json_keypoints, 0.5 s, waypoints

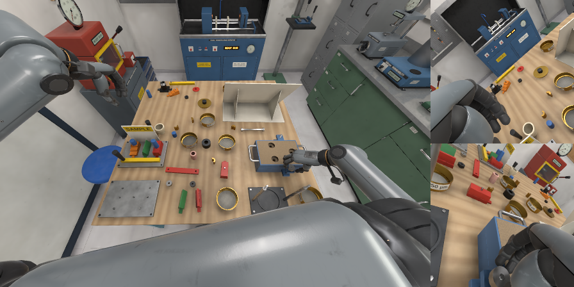R 317 -422 962, 1 0 -100, 69 72 1, 35, tips 17 21 124, 26 72 124, 6 72 125, -13 40 66. L 546 217 1286, 1 0 -100, -97 26 -1, 26, tips 16 -25 124, 25 -68 124, 6 -68 125, -13 -40 67. Base. Head -11 57. Camera 118 -13 1587, 54 -11 -84, -20 -98 0
{"right": {"points": [316.3, -422.3, 1082.2, 298.3, -442.1, 962.0, 336.5, -402.5, 962.4], "thumb": [17.0, 20.8, 124.0], "index": [25.8, 72.3, 124.4], "middle": [5.6, 72.4, 124.7], "ring": [-13.1, 40.1, 66.3]}, "left": {"points": [544.5, 217.2, 1406.2, 523.1, 222.8, 1286.0, 567.9, 211.0, 1286.4], "thumb": [16.4, -25.3, 123.6], "index": [25.5, -68.2, 124.5], "middle": [5.6, -68.0, 124.9], "ring": [-13.1, -40.4, 66.6]}, "base": [0.0, 0.0, 0.000], "head": [-0.197, 0.990]}

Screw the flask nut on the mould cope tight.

{"right": {"points": [316.3, -422.6, 1079.7, 323.2, -448.8, 959.6, 311.9, -394.4, 959.9], "thumb": [16.2, 20.3, 124.0], "index": [25.6, 72.1, 124.4], "middle": [5.6, 72.5, 124.7], "ring": [-13.1, 40.0, 67.1]}, "left": {"points": [545.7, 216.2, 1405.9, 524.2, 221.9, 1285.7, 569.1, 210.0, 1286.1], "thumb": [16.5, -25.2, 123.6], "index": [25.4, -68.3, 124.4], "middle": [5.6, -68.1, 124.9]}, "head": [-0.195, 0.989]}
